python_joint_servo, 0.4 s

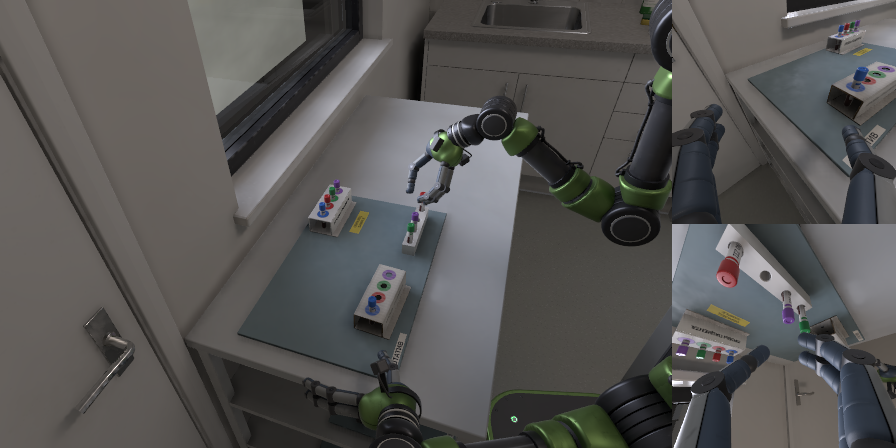R joints 21 -11 136 3 -73 -133, 483 -292 143, 49 37 -79, -59 81 1, 31, tips 0 -25 146, 12 24 147, -12 24 146. L joints 15 15 82 67 -110 7, 619 144 80, 58 -71 -40, -80 -57 -16, 126, tips 0 75 145, 12 -74 147, -12 -74 147. Torso joints 645. Base. Camera 569 561 778, 10 -75 -65, -99 -9 -5
right.servo_j([0.368, -0.186, 2.381, 0.054, -1.279, -2.313])
right.gripper.move(0.031)
right.move_thumb(0.000, -0.025, 0.146)
right.move_index(0.012, 0.024, 0.147)
right.move_middle(-0.012, 0.024, 0.146)
left.servo_j([0.257, 0.268, 1.431, 1.170, -1.926, 0.130])
left.gripper.move(0.126)
left.move_thumb(0.000, 0.075, 0.145)
left.move_index(0.012, -0.074, 0.147)
left.move_middle(-0.012, -0.074, 0.147)
torso.move(0.645)
base.move(0.000, 0.000, 0.000)

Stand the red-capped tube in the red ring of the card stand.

right.servo_j([0.608, -0.191, 2.343, 0.209, -1.246, -2.471])
right.move_thumb(0.000, -0.024, 0.146)
right.move_index(0.012, 0.023, 0.147)
